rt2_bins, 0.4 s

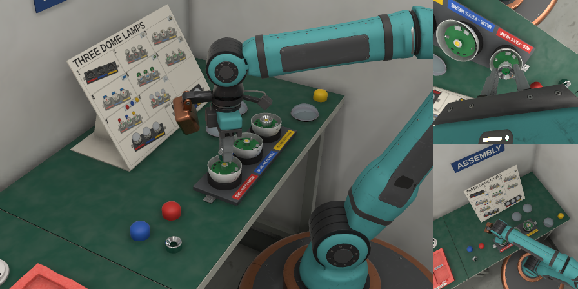R 257 212 893, 0 0 -100, -86 50 0, 33. Camera -503 890 1612, 63 -54 -57, -65 -76 0

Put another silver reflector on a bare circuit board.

0 129 129 126 128 128 128 193
